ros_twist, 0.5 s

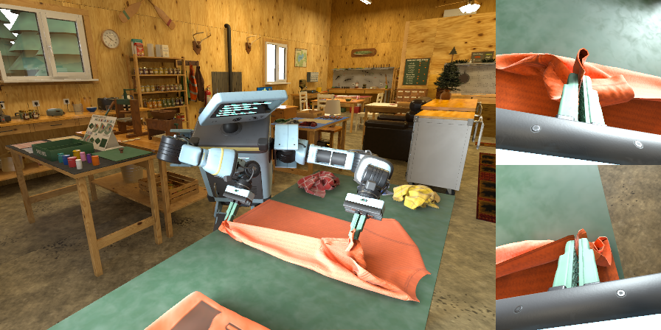R 417 38 858, 56 -32 -77, -50 -87 0, 4. L 588 456 916, 65 -38 -66, -50 -87 1, 4. Base. Camera 1402 252 1374, -95 -13 -29, -14 99 -2

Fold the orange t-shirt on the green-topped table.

right_twist: {linear: {x: -0.027, y: 0.013, z: -0.021}, angular: {x: 0.00, y: 0.00, z: 0.00}}
right_gripper: {position: 0.001}
left_twist: {linear: {x: -0.060, y: 0.037, z: -0.070}, angular: {x: -0.03, y: -0.05, z: 0.00}}
left_gripper: {position: 0.002}
cmd_vel: {linear: {x: 0.000, y: 0.000}, angular: {z: 0.000}}
